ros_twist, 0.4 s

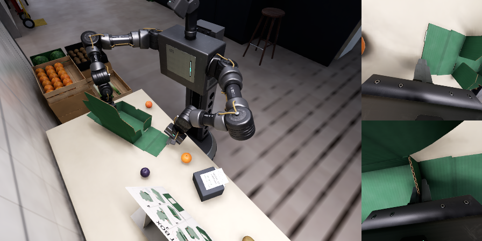R 548 -242 22, 26 6 -96, 21 -98 0, 2. L 434 181 39, 23 -35 -91, 12 -91 39, 0. Base. Camera 849 628 921, -50 -43 -75, -66 75 1

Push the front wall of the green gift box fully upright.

right_twist: {linear: {x: 0.000, y: 0.000, z: 0.000}, angular: {x: 0.00, y: 0.00, z: 0.00}}
right_gripper: {position: 0.000}
left_twist: {linear: {x: -0.011, y: -0.130, z: 0.128}, angular: {x: 0.25, y: 0.00, z: 0.02}}
left_gripper: {position: 0.000}
cmd_vel: {linear: {x: 0.000, y: 0.000}, angular: {z: 0.000}}
